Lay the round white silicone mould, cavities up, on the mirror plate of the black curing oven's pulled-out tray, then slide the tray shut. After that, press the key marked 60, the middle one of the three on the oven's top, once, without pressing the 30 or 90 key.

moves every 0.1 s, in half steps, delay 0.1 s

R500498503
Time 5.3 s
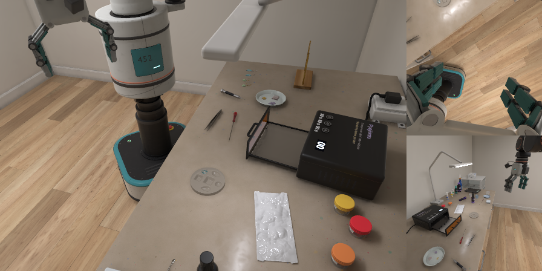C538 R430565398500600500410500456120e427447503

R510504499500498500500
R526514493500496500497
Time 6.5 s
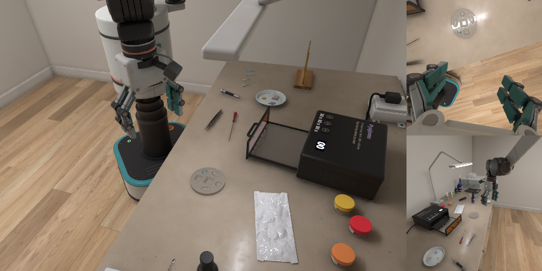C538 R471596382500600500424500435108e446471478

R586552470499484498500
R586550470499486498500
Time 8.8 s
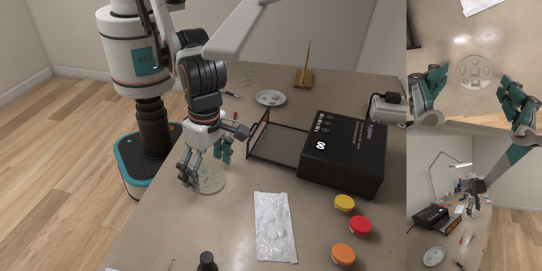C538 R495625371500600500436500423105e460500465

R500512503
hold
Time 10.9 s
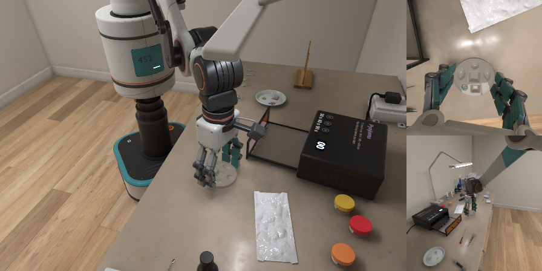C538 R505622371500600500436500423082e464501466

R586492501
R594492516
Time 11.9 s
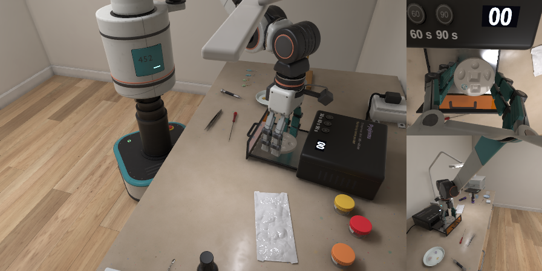C538 R545621399500600499436499424082e484497479

R509524519502500499516
R498516504
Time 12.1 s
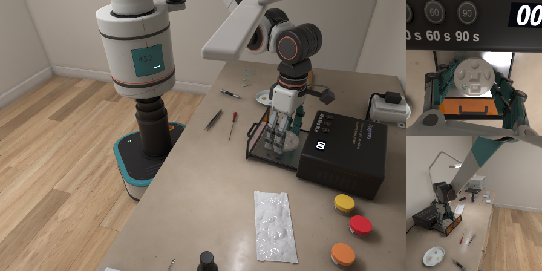C538 R547624401500600500436500424082e485498480

hold
R498498501
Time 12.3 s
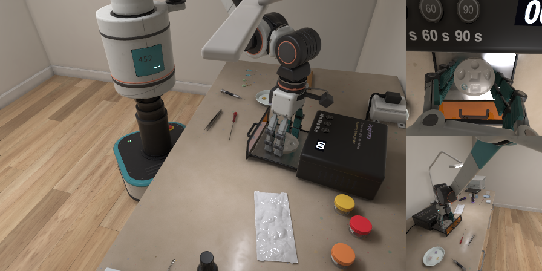C538 R546625401500600500436500424092e485499480

hold
hold
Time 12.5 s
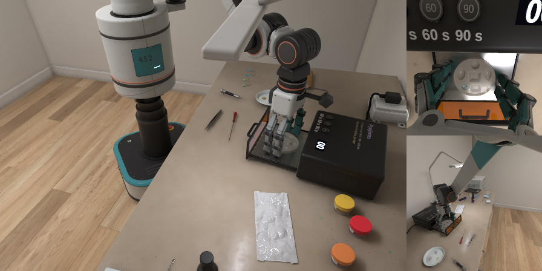C538 R547625402500600500436500424098e486499480

hold
hold
R497476500500498500500
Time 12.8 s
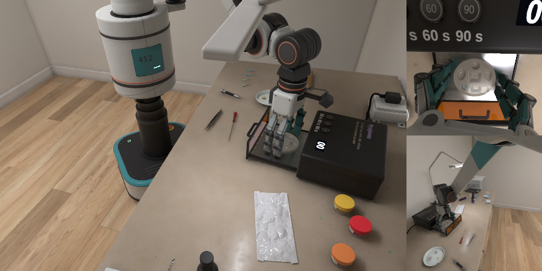C538 R547625401500600500436500424098e486499479

R494452502500498500468
R482430510500494500500
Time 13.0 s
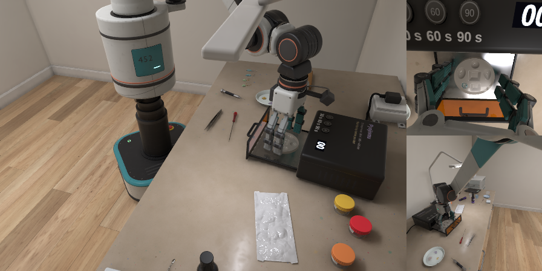C538 R546621402500600500436500423098e485495481

R468420518500490500460
R447432528500484500460
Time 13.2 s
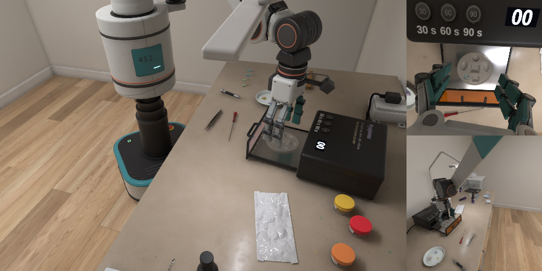C538 R543612403500600500439500421082e482487483

R428458536500480500460
R414486541500480500460
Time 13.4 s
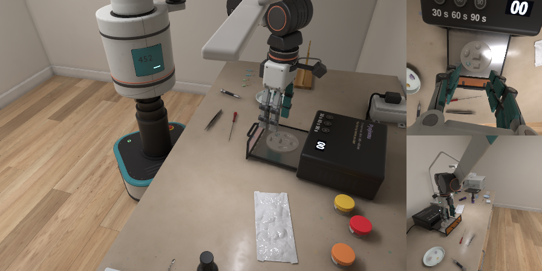C538 R536607408500600500446500416044e478479486

R409508542500484500460
R421536535500490500471
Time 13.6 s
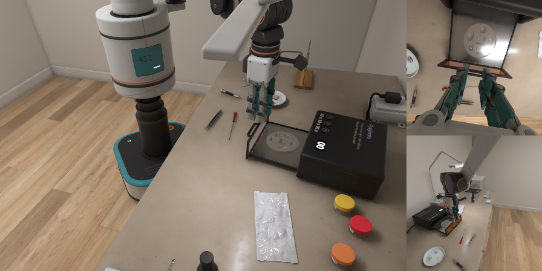C538 R526608413500600499451500413006e474474488

R440556523
R470564511501498502500
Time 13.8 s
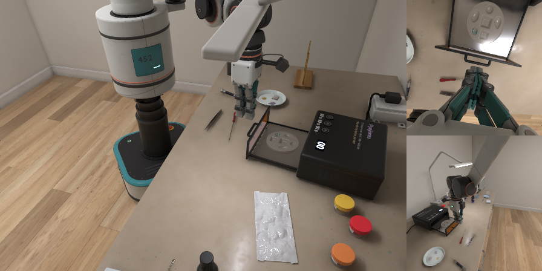C538 R520614416501600499453500412000e472475486

R493558501
R518534490
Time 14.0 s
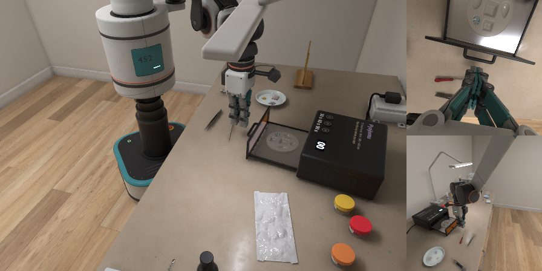C538 R519621416500600500453500412000e474479484

R537508481
R560498471
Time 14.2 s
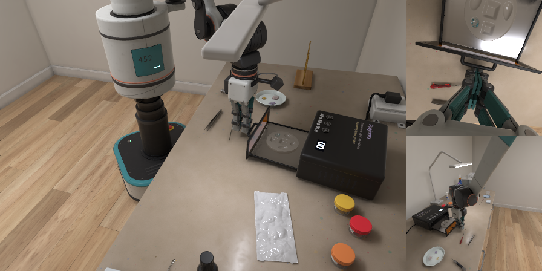C538 R523623414500600500453500412000e476482483

R576496462
R588498458
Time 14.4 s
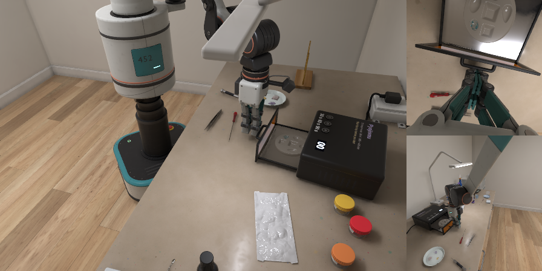C538 R531623409500600500453500412000e479487482

R586498459
R569498466
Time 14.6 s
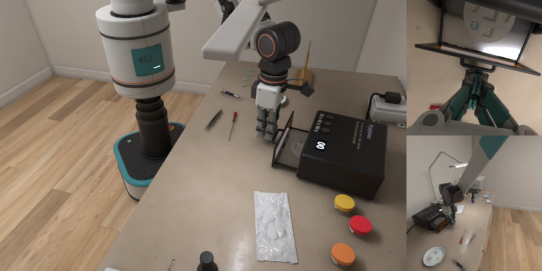C538 R541623404499600501453500412000e483494480

R548496476
R529496485
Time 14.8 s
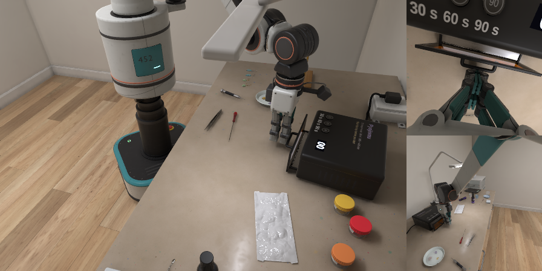C538 R547623401499600500453500412000e485498480

R515496492
R506496498
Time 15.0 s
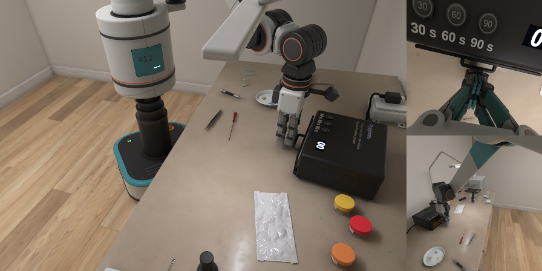C538 R549623400499600500453500412000e486499480

hold
hold
